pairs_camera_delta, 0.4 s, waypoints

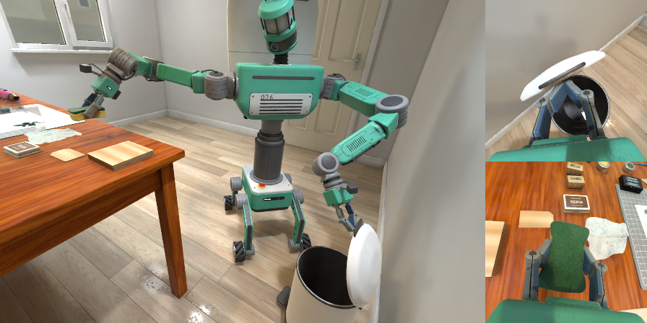R -532 -168 747, -50 85 -16, -75 -33 57, 44. L 348 211 699, 31 92 -24, -88 18 -43, 0. Base. Camera 1059, 4 -89 -45

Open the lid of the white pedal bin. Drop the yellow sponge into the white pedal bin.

R: position x=+0 y=+0 z=+0 grip=-2 | L: position x=+48 y=+4 z=-46 rotation rx=+0.2 ry=-0.1 rz=+0.3 grip=+1 | base forward=+0 left=+0 turn_left=+0.0
